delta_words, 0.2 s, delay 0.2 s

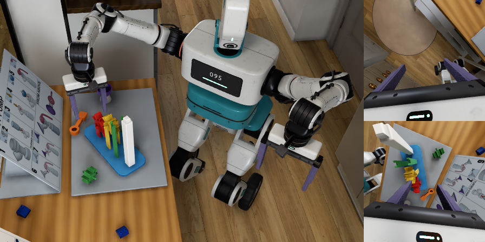R -258 1140 1012, 1 100 0, -93 1 -36, 83. L 328 1048 713, 0 100 0, -86 0 50, 128. Base. Camera 1352, 3 76 65, 100 -4 0

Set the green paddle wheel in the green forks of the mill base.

R left 21 down 56 near 71 cw 31 L right 0 tipaway 0 B500500500
